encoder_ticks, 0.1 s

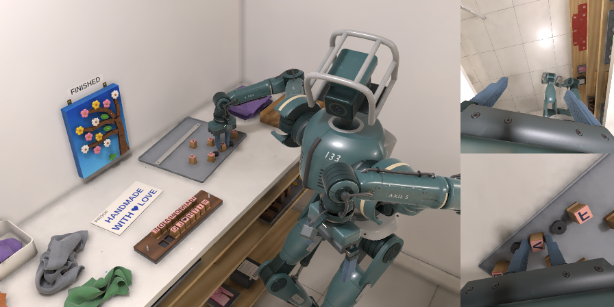R joints 94 130 -105 116 -97 80 -108, 150 -567 834, 0 0 -100, 100 8 0, 33. L joints -9 129 31 98 131 -100 26, 369 348 1164, 0 0 -100, 0 -100 0, 110. Torso joints 337. Base. Camera 866 832 1927, -38 -71 -59, -88 48 -1
3117,3526,855,3363,939,2962,817,33,1942,3511,2406,3168,3540,912,2348,110,337,0,0,2048

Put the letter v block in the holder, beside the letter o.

3121,3527,855,3363,938,2965,817,33,1942,3513,2407,3165,3542,910,2347,110,335,0,0,2048
